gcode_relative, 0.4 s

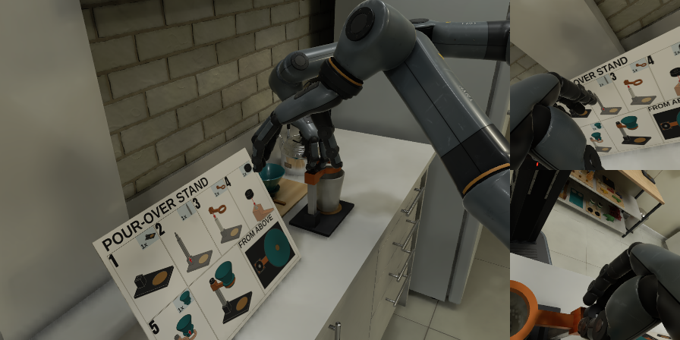R 579 -141 1016, 2 -1 -100, -72 69 -2, 18, tips 17 28 124, 25 58 125, 6 68 126, -13 56 121. L 574 194 1182, 0 0 -100, -100 0 0, 96, tips 17 13 122, 29 -106 123, 6 -107 125, -18 -107 121. Base. Camera 491 783 1466, 23 -86 -45, -97 -23 -5

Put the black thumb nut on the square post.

T1 G91 G1 X0.7 Y6.0 Z0.3 A0.8 B0.1 C-44.6 S0.0
T1 M100 (thumb) 0.6 9.8 -2.5
T1 M100 (index) 0.0 -5.5 -2.0
T1 M100 (middle) 0.0 -3.8 -1.0
